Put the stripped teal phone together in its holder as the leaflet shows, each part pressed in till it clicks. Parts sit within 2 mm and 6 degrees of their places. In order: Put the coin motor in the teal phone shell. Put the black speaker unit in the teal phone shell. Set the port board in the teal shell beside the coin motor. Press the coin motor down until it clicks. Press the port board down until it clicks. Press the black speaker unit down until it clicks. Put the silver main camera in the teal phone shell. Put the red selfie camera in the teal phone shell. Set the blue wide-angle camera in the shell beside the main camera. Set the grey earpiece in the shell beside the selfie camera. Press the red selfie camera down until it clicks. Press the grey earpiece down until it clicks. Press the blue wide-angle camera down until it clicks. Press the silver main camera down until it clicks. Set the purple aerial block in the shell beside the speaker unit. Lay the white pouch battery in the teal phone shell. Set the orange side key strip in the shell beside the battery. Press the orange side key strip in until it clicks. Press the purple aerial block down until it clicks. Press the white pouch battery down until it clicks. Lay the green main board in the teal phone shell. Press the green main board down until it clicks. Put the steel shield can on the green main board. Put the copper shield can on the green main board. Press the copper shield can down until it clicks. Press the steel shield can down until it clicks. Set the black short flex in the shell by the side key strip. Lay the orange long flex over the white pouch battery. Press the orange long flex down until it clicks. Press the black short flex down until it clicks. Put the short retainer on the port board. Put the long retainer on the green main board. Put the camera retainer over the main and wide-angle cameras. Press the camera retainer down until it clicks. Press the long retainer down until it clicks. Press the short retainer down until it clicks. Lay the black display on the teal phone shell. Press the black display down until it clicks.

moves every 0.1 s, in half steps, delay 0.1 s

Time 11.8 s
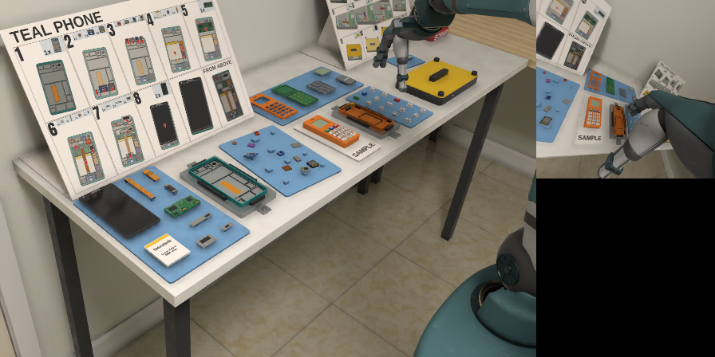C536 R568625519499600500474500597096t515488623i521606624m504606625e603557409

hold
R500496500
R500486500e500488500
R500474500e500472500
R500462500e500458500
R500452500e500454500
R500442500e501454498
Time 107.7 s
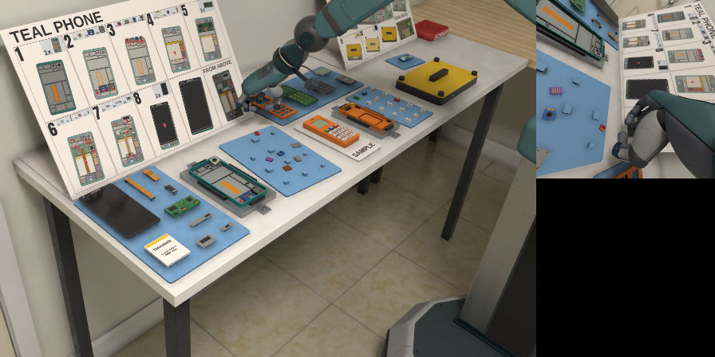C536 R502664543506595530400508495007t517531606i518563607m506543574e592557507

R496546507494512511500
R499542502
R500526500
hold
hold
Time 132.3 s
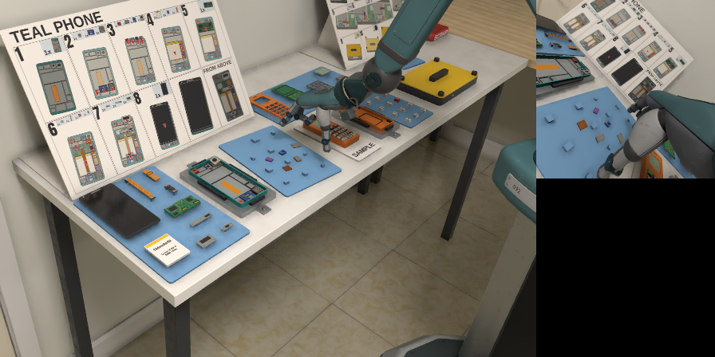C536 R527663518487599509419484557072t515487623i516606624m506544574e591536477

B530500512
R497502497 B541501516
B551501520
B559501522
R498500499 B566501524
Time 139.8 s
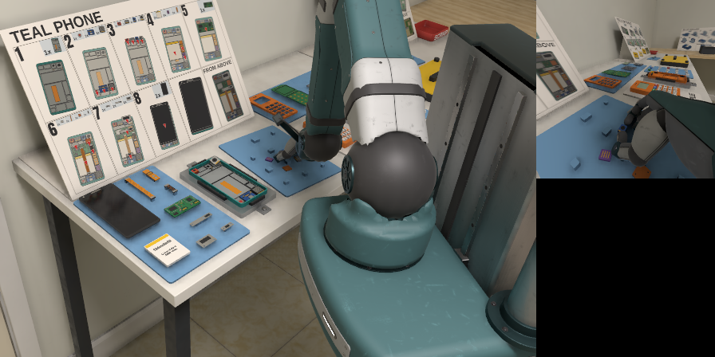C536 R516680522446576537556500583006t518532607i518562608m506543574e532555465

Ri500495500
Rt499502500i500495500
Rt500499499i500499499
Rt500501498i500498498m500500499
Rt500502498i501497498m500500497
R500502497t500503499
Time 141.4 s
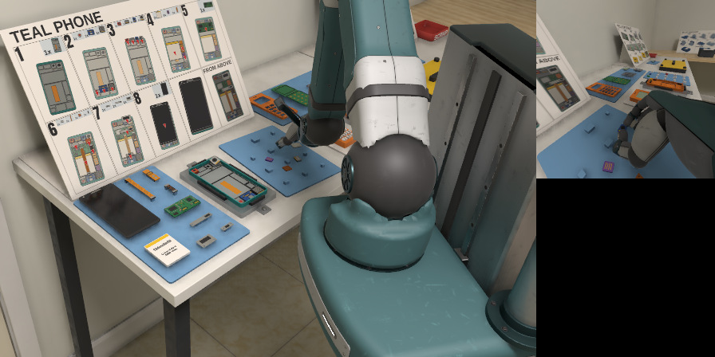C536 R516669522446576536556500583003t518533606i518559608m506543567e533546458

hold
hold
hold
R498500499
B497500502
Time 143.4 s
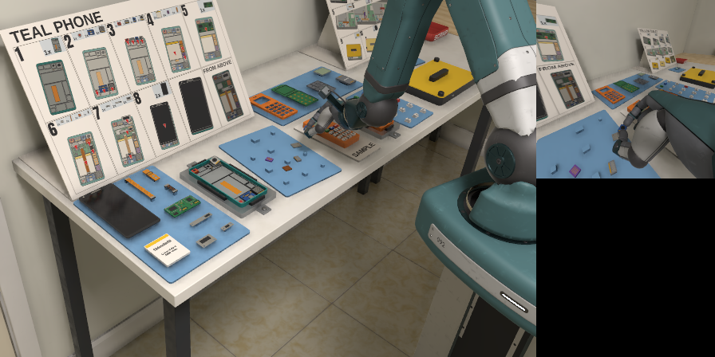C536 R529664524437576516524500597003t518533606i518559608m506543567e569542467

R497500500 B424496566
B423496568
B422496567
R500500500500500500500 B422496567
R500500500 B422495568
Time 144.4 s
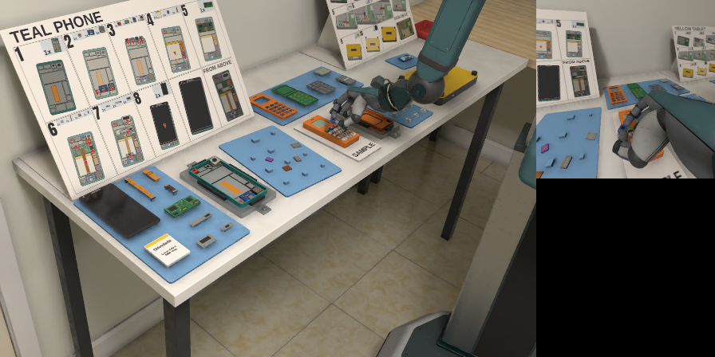C536 R545664535436575486478500598003t518533606i518559608m506543567e606542501

B434496556
B438496553
B443497547
R498500499 B447497543
B452498539
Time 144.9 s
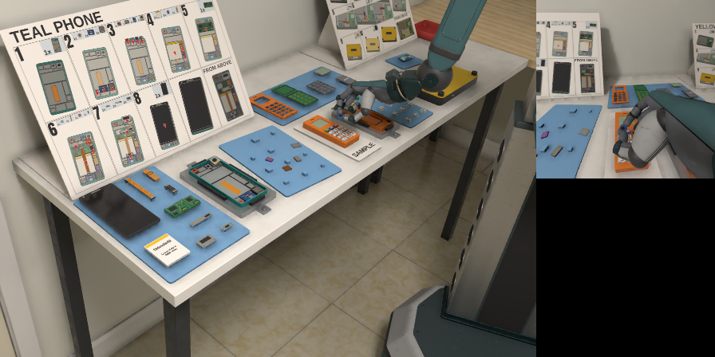C536 R549664540440576473459500591003t518533606i518559608m506543568e616542519

B457498536
B463498530
B468499527
B474499519
R500500500 B480499515
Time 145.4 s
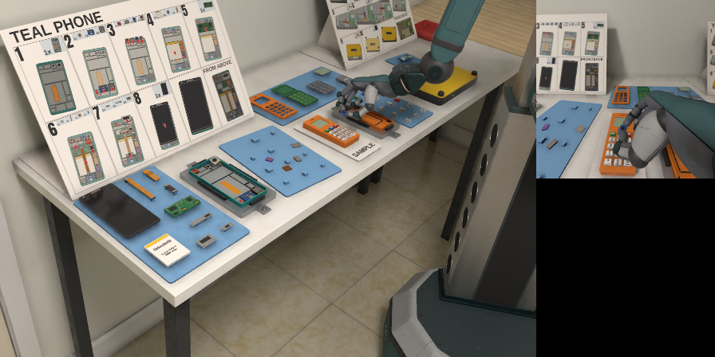C536 R552664545444576466448500585003t518533606i518559608m506543568e621541532

B487499510
R500500500 B494499506
hold
hold
R485500490500498500500 B500500500
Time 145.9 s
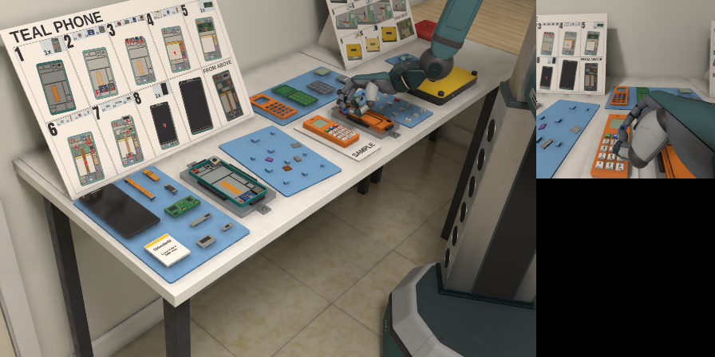C536 R552664547445576464446500584003t518533606i518559608m506543568e622542537

R465500479500494500500
R440502463500490500500
R420502452500486500500
R406500444500486500500
R402500440500486500500
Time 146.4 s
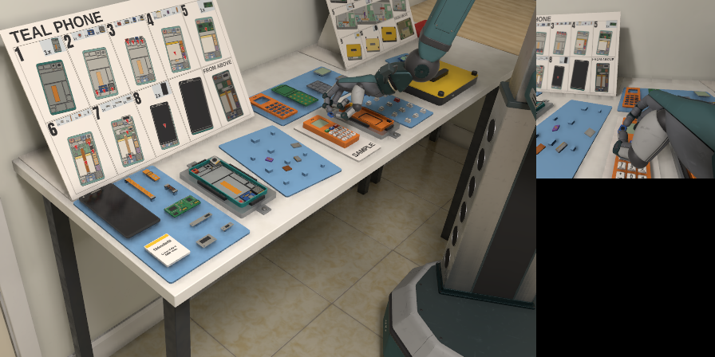C536 R544664542447576461441500581003t518533606i518559608m506543568e618544533

R400500439499486502500t501502499i501496498
R399502438500486503500t501503499m500501499
R399502438500486503500m500501498
R399502438500488500500i501496498
R400500439500490500500m500500498
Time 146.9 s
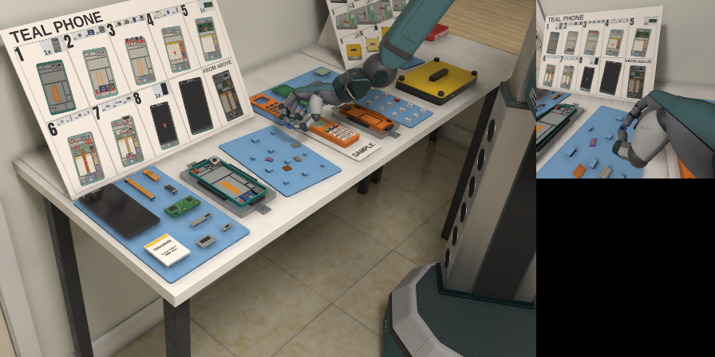C536 R516665525452575454431500572003t518533607i519558608m506544567e610553526

R400500439499490502500m500500498
R400500439499490502500
R400502439499490502500
R403502441500492503500
R409506446500492503500
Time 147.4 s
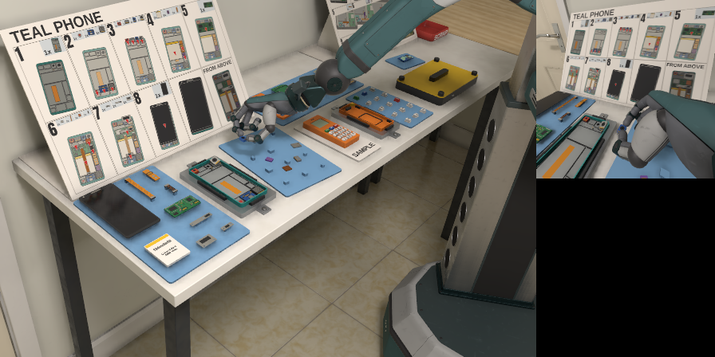C536 R490665509457575450424501565003t518533607i519558608m506544565e601568519

R431518459
R455530476499498502500
R479532491
R493526496
R500516500i500496498
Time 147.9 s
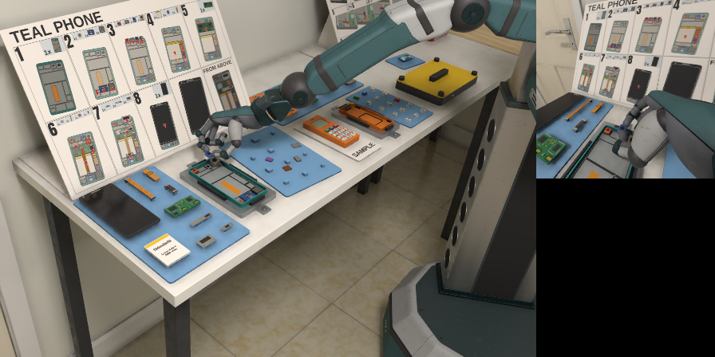C536 R475670500459575448422501562003t518533607i519558608m506544565e596586516

Rt500502499i500497499m500500501
Rm500500502
hold
R499500502m500500502
R499502502
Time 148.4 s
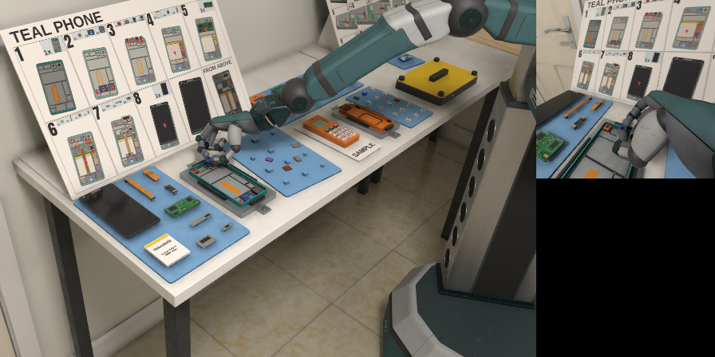C536 R475673500458574448422500562003t518533607i518558608m506544566e595588516

R497506503501500498500
R499508502
R500508503
hold
Ri500498498
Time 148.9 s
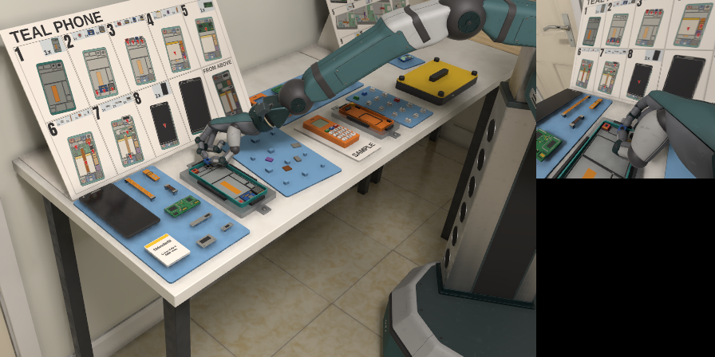C536 R475674500459575448422500562003t518533607i518558608m506544567e595590516

Rt500501500i500499500
Rt500499500i500501500
Rt500496501i500503500
Rt500495501i500505500
Rt500498500i500505500m500500502
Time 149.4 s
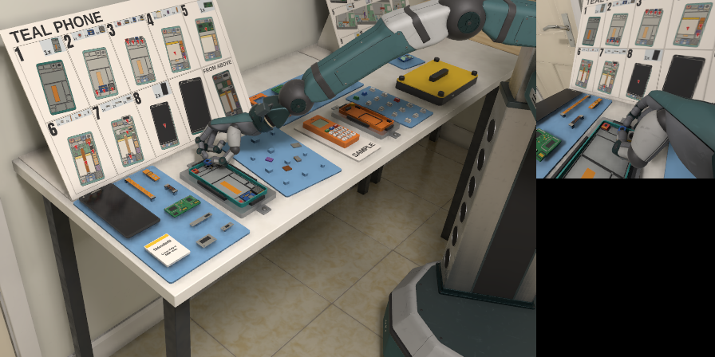C536 R475674501459575448422500562005t518531607i518559608m506544567e595590516

Ri499503500m500499504
Rt499501499m500499505
R500498500t499501499m500500504
R500492500m500500503
R502484501
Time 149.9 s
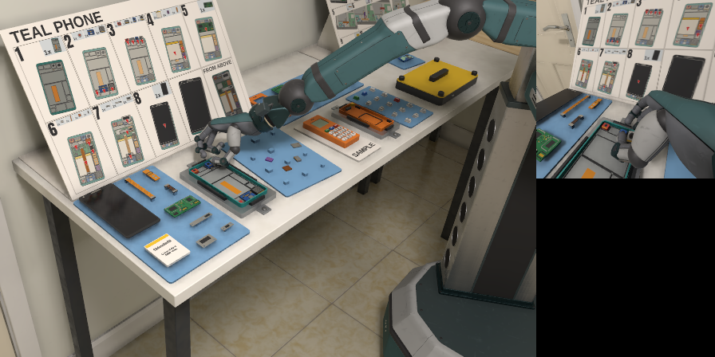C536 R475674501459575448422500562009t518529607i517564608m506543572e595590516

R511472506
R521464512
R530456517500502500500
R533456519500502500500
R523470513
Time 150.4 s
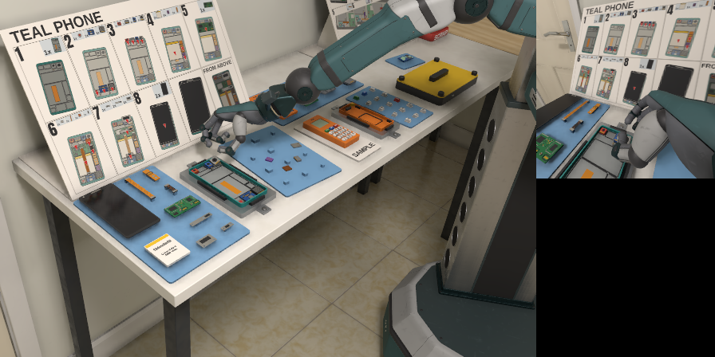C536 R478667503458575448422500563009t517530606i517564608m506543574e597580517

R511488506
hold
hold
R516490500
R533478501500500500500
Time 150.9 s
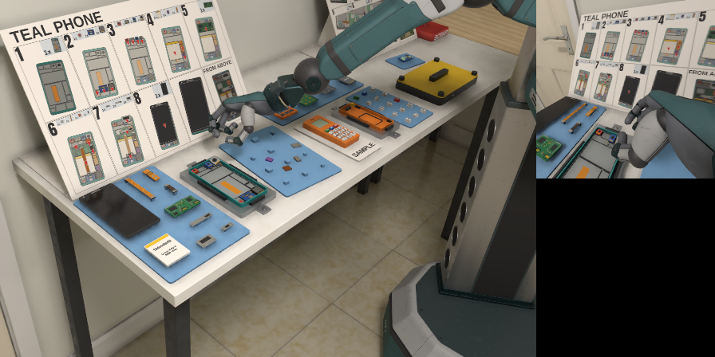C536 R481663505458575449423500563009t517530606i517564608m506543574e599574517

R556460504
R575448507
R589440505
R594438505
R587442504
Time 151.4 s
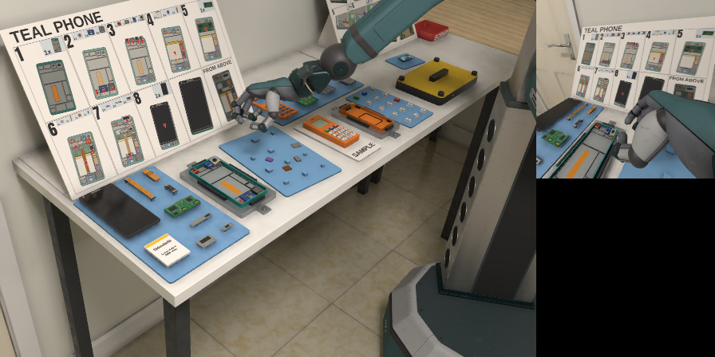C536 R496653506457575449423499564009t517530606i517564608m506543574e607556518

R574452504498500499500
R544472500
R517488498
hold
hold
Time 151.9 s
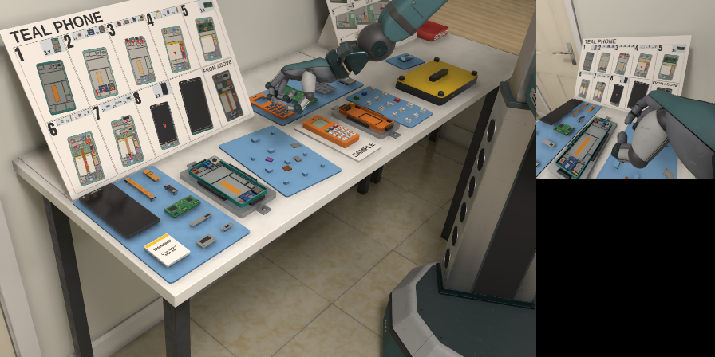C536 R511643507457575449423500564009t517530606i517564608m506543574e618542519

hold
hold
R500500500500500500500 B502500493
R500500500 B506500482
B511500467
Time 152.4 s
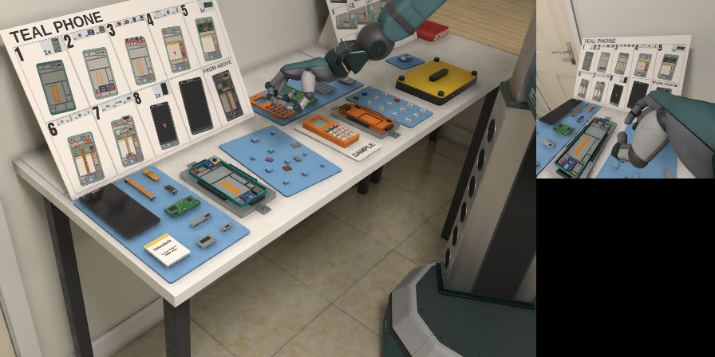C536 R511643509457575450424500565009t517530606i517564608m506543574e618542519

B515499455
R499500502 B519499444
B523499435
B525498428
R500502500 B527498422
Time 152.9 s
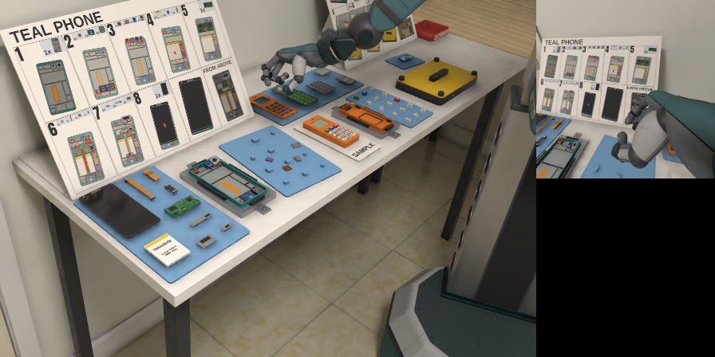C536 R507643532448575459438500578009t517530606i517564608m506543574e615542522

B527498421
B527498421
B526498422
B525498427
B523499434
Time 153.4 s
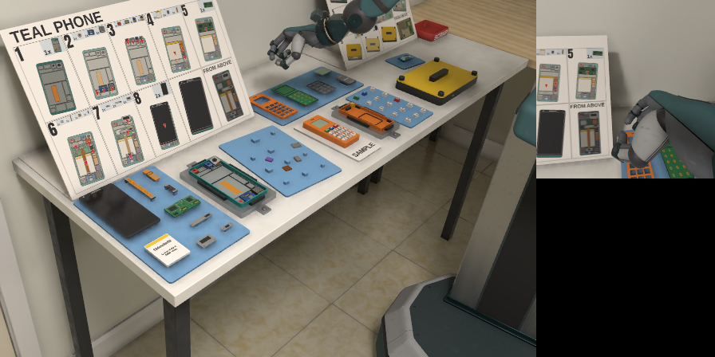C536 R509643568439575475462500592009t517530606i517564608m506543574e609543528

B519499444
B516499454
R502498501 B511499465
B507500480
R500500497
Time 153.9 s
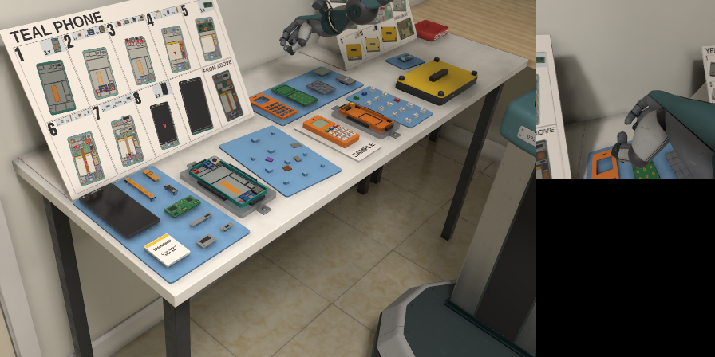C536 R514643588435575486478500598009t517530606i517564608m506543574e607543533

hold
hold
hold
R503502484487504497500t500501500i500499499
R504506470474510494500
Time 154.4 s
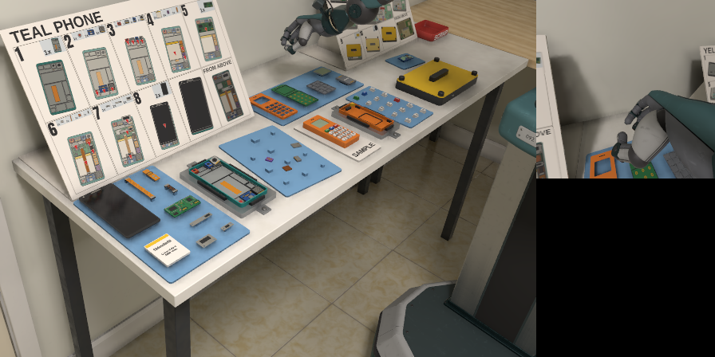C536 R515643589435575486479501598009t517530606i517564608m506543574e607543533

R505508460468514492500
R506510458466516491500i500499500
R507510457466516488500
R506510455467518486500
R506510455469518487500
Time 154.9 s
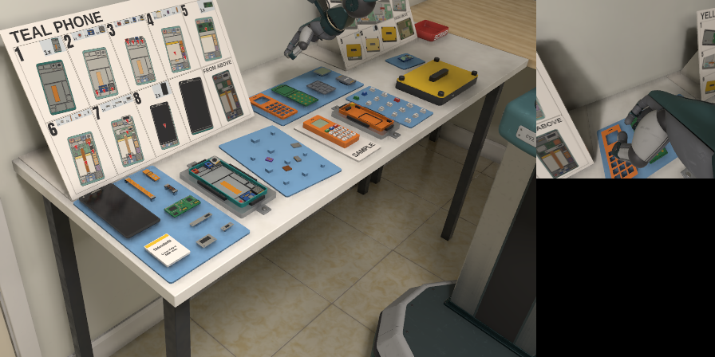C536 R516646578438574473493530595007t518531606i518563608m506543574e607540529

R506510455470520486500
R505508453470520483500
R505508453471520482500
R505510453474520481500
R505510453474522481500
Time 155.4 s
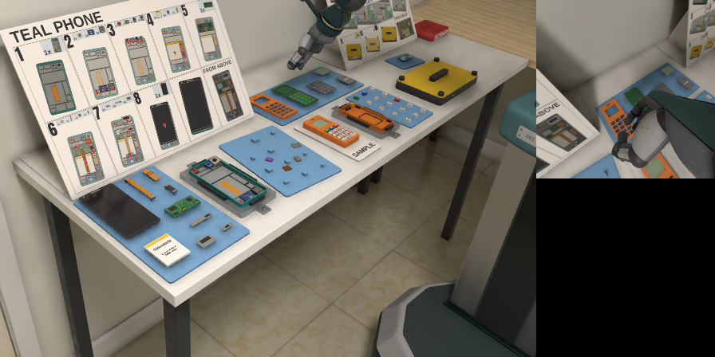C536 R518648566442573464515553584007t518531606i518563608m506543574e606539526

R505510453475522480500
R507510451477522478500
R507510451479522475500
R505510450481524476500
R505508450482524475500
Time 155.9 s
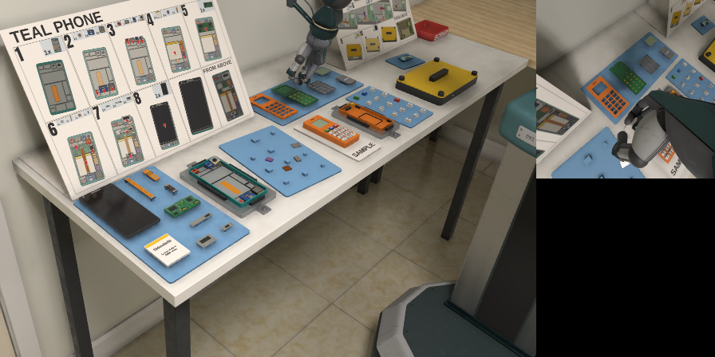C536 R520651554448576460542563566007t518531606i518563608m506543574e603541523

R503508449486524473500
R505510450487522471500
R505510450490522471500
R505510450491524470500
R503510449494524469500
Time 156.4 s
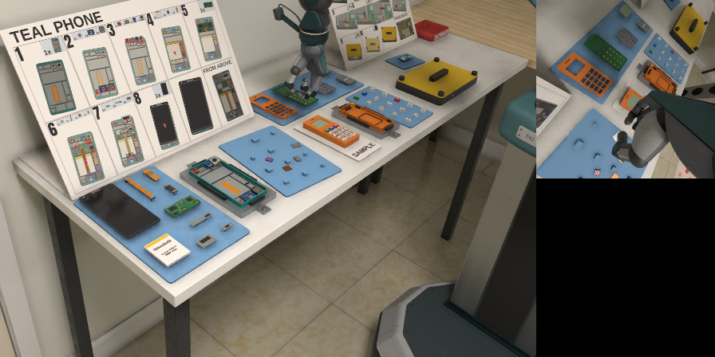C536 R522653541459582461568556547007t518531606i518563608m506543574e597545519

R503510449497522469500
R505510450498520467500
R505508450501520467500
R504510451504520467500
R502510450507520467500
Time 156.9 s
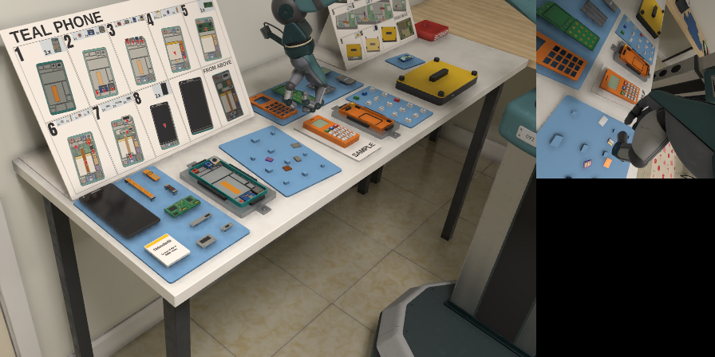C536 R523656527476591467589534530007t518531606i518563608m506543574e588553514

R504512451508518468500
R504518451511516468500
R502528453511516468500
R502552463510512475500
R503570477508506484500
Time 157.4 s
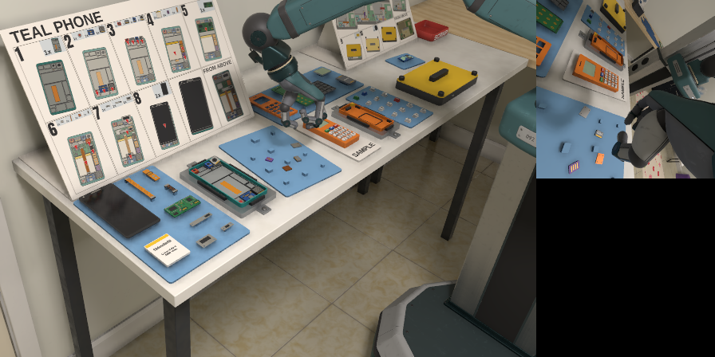C536 R525661515499597477598505517007t518531606i518563608m506543574e579568508

R502568491504502493500
R500552500
R500528503
hold
hold
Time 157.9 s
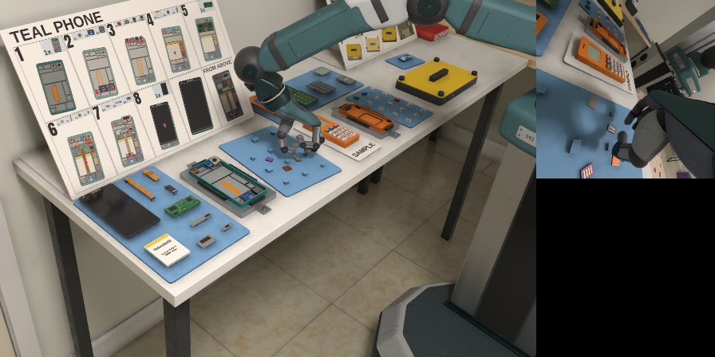C536 R525674513504598479599500515007t518531606i518563608m506543574e574581506

hold
R498512506502502501500
R497524510503506500500
R498528512
R498524506
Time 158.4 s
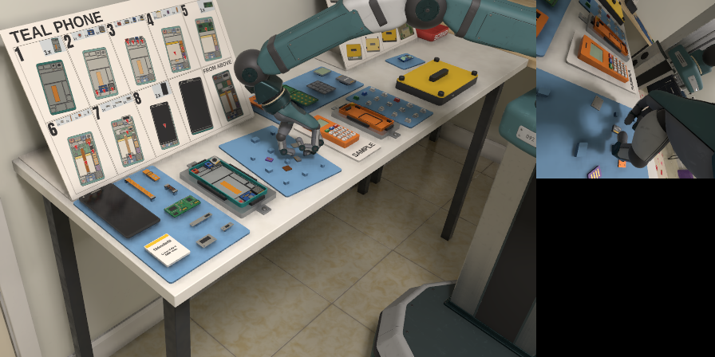C536 R525677514503598480599500513007t518531606i518563608m506543574e574582507

R499518502
R500512500
R501506498
hold
hold
Rt500504500i501496501
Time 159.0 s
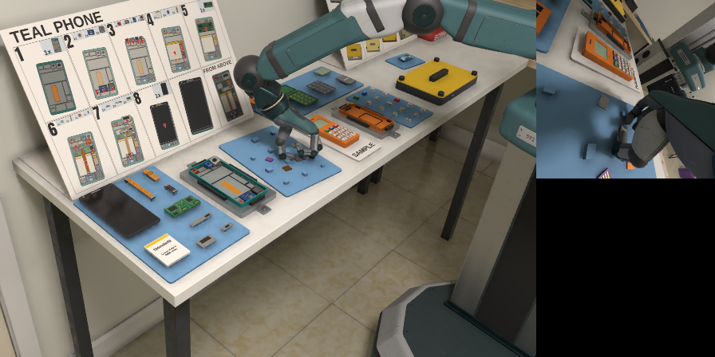C536 R525680515503598480599500512007t518531606i518563607m506543574e573585508

hold
Rt500504500
Rt499503500i500495500
hold
hold
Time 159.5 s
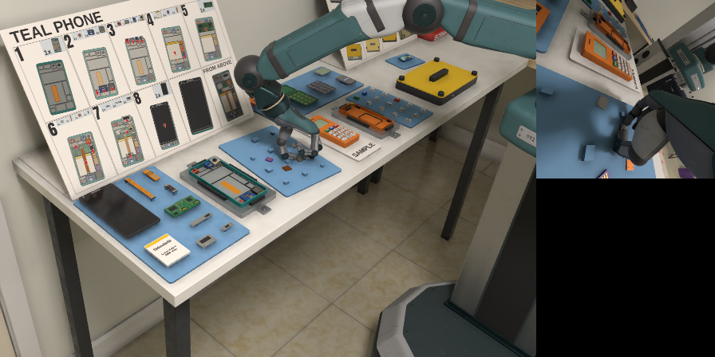C536 R525680515503598480599499512001t518535606i518560607m506543574e573585508

Rt500498500i500499500
Rt500500499i500498499m500500499
Ri500497499m500500497
R497502500t500502499
R497500500m500500497
R500496500i500497499m500500497
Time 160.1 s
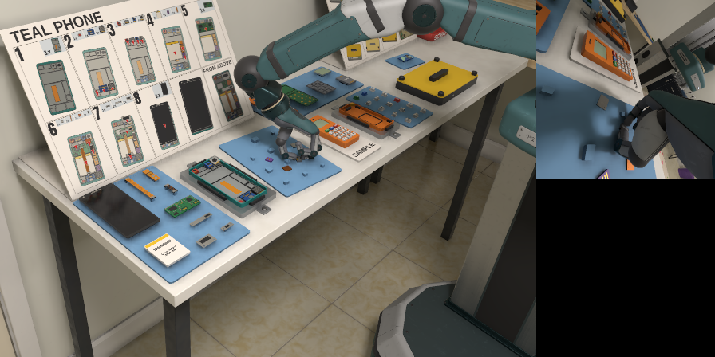C536 R525680515503598480599500512001t518535606i518559607m506543571e573585508

R500492500m500500497
R500484500t500502499m500500497
R500476500t500503499m500500497
R500466500t500502499i500498500
R500456500m500501499
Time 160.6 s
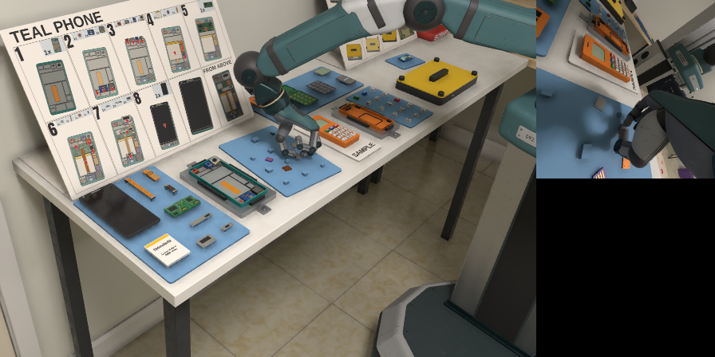C536 R525677515503598480599500513001t518535606i518558607m507543567e573583508

R500444500m500501501
R500440500
R500458500
hold
hold
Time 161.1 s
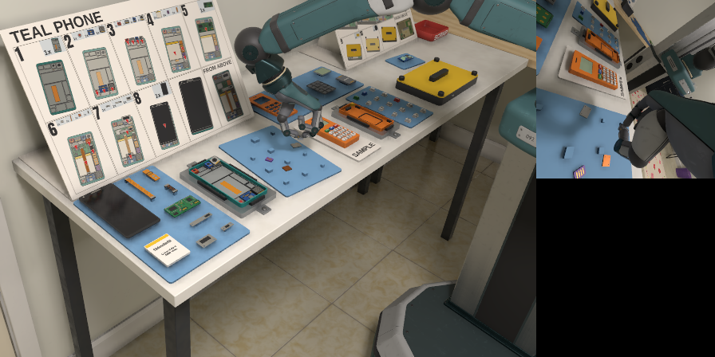C536 R525664515502598480599500513001t517535606i518558608m507544567e576575507

R500500500
hold
B504500500
B511500500
B520500500
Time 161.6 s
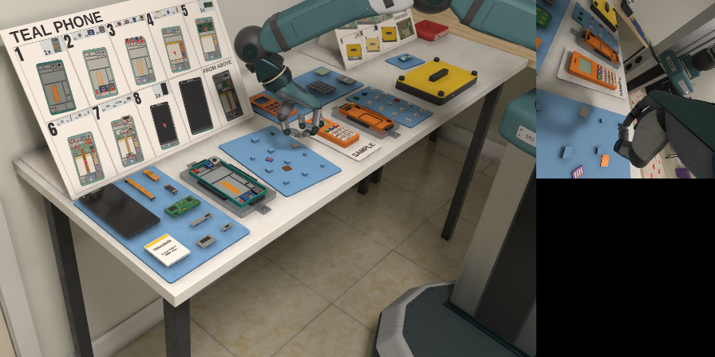C536 R524664514503598480599500513001t517535606i518558608m507544567e575575507

B529500500
B537500499
B544500499
B550500499
B556500499
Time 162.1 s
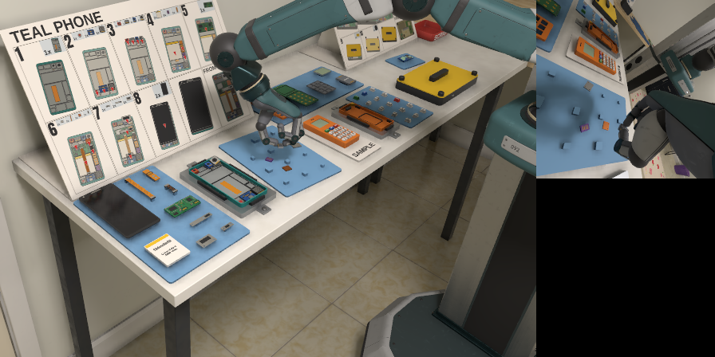C536 R511664502503598480599500513001t517535606i518558608m507544567e564575496

B562500499
B567500499
B571500500
B574500500
B575500500
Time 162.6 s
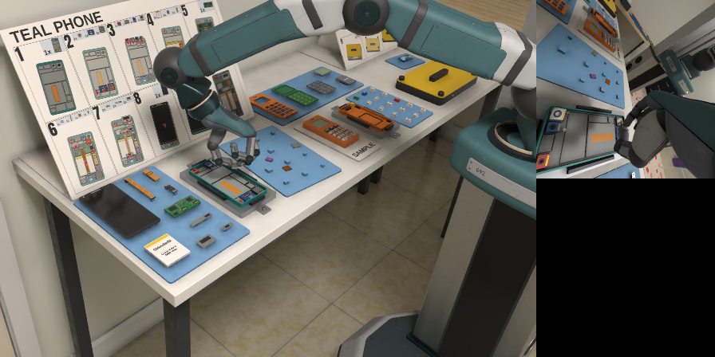C536 R487664479503598480599500513001t517535606i518558608m507544567e541575474

B575500500
B575500500
B574500500
B573500500
B569500500
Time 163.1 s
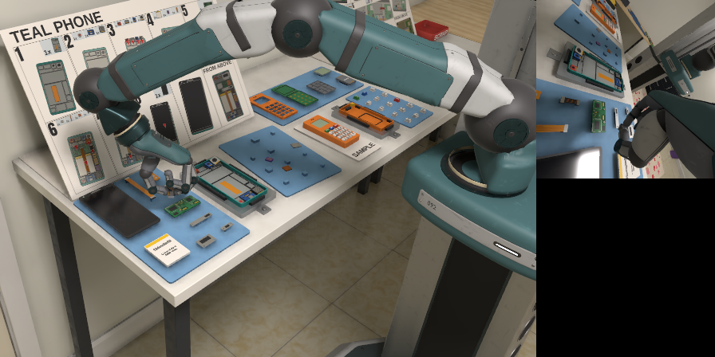C536 R459664453503598480599500513001t517535606i518558608m507544567e513575448

B565500500
B560500500
B555500500
B548500500
B541500500
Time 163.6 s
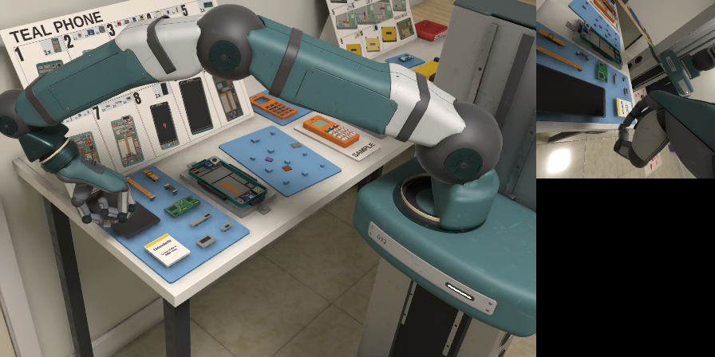C536 R436664432503598480599500513001t517535606i518558608m507544567e489575426

B533500500
B526500500
B518500500
hold
hold
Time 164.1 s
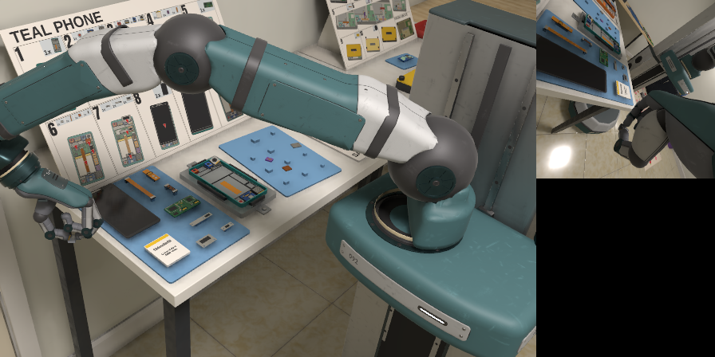C536 R426665422503598480599499513001t517535606i518558608m507544567e477575415

hold
hold
hold
hold
hold
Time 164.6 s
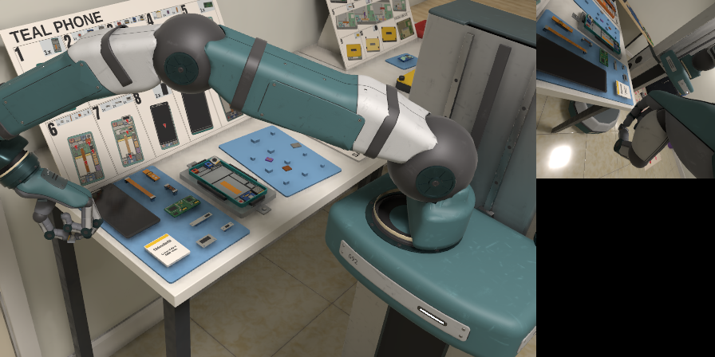C536 R426664422503598480599500513001t517535606i518558608m507544567e477575415

R508496512492494506500
R517494527486486514500
R524492537481480520500
R525496542481478523500
R524500540481476523500t501502500i501497498
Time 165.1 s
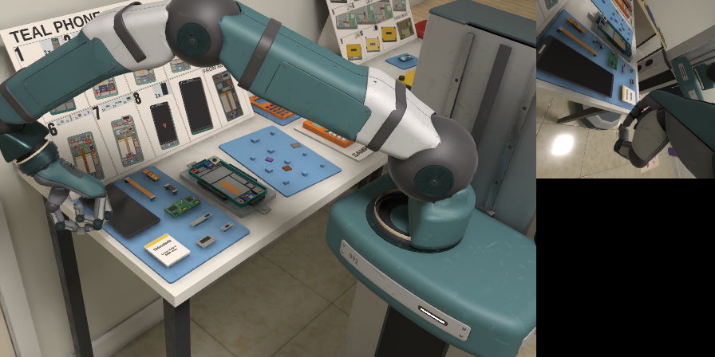C536 R429663427495595470597512522001t517535606i518558608m507544567e480567418

R525500539483474524500i501496498
R525500539485474524500m500500499
R525500539488474524500t500504498
R525500539488472524500t500504498m500500498
R525500539491472524500i500498499m500500499
